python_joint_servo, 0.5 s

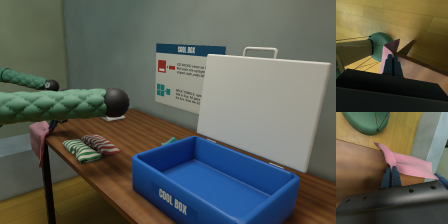R joints 93 41 -100 127 -76 59 -121, 531 11 42, -23 41 -88, -31 83 47, 4. L joints 95 55 -101 121 110 -96 -33, 566 241 43, -43 6 -90, 89 -13 -43, 3. Torso joints 529. Camera -76 -1317 525, 74 61 -27, 64 -77 3
right.servo_j([1.629, 0.711, -1.741, 2.222, -1.320, 1.032, -2.111])
right.gripper.move(0.004)
left.servo_j([1.662, 0.958, -1.767, 2.111, 1.925, -1.678, -0.570])
left.gripper.move(0.003)
torso.move(0.529)

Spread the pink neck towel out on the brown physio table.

right.servo_j([1.603, 0.706, -1.731, 2.106, -1.284, 1.065, -2.227])
right.gripper.move(0.006)
left.servo_j([1.637, 0.890, -1.759, 1.978, 1.912, -1.690, -0.631])
left.gripper.move(0.002)
torso.move(0.535)
